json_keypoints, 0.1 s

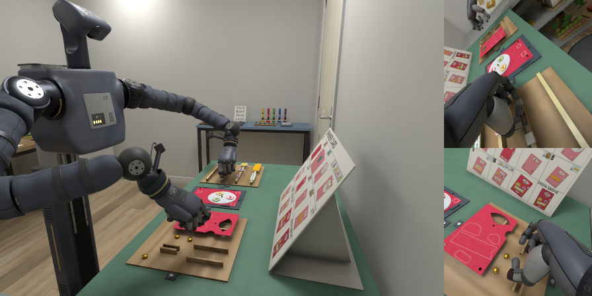R 521 -183 59, -16 32 -93, 97 20 -9, 17, tips 17 25 106, 17 70 107, 7 44 75, -10 40 66, -21 39 60. L 469 284 11, 0 -3 -100, -7 100 -3, 5, tips 18 -33 106, 18 -62 107, 7 -43 74, -10 -40 66, -21 -39 59. Camera 798 -727 412, -31 92 -24, 95 31 -2
{"right": {"points": [539.6, -221.0, 171.3, 502.8, -186.5, 60.8, 538.9, -178.9, 57.4], "thumb": [17.2, 24.5, 106.2], "index": [17.1, 69.6, 107.3], "middle": [6.6, 43.7, 74.7], "ring": [-9.8, 40.2, 65.9], "little": [-21.3, 39.2, 59.5]}, "left": {"points": [468.3, 287.9, 131.2, 467.7, 296.6, 10.9, 469.3, 271.8, 11.7], "thumb": [17.8, -32.7, 105.8], "index": [18.1, -61.8, 107.4], "middle": [6.7, -43.4, 73.8], "ring": [-9.6, -40.1, 66.1], "little": [-21.0, -39.3, 59.3]}}

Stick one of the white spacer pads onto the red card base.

{"right": {"points": [539.4, -221.0, 171.3, 502.5, -186.6, 60.9, 538.8, -178.9, 57.4], "thumb": [17.5, 24.3, 106.2], "index": [16.8, 68.8, 107.2], "middle": [6.6, 43.7, 74.8], "ring": [-9.8, 40.2, 66.0], "little": [-21.1, 39.2, 59.6]}, "left": {"points": [468.7, 288.1, 130.8, 468.3, 295.2, 10.5, 469.7, 273.4, 11.2], "thumb": [17.8, -33.7, 105.8], "index": [18.1, -60.8, 107.4], "middle": [5.7, -43.4, 74.1], "ring": [-10.6, -39.9, 66.4], "little": [-21.0, -38.3, 59.4]}}
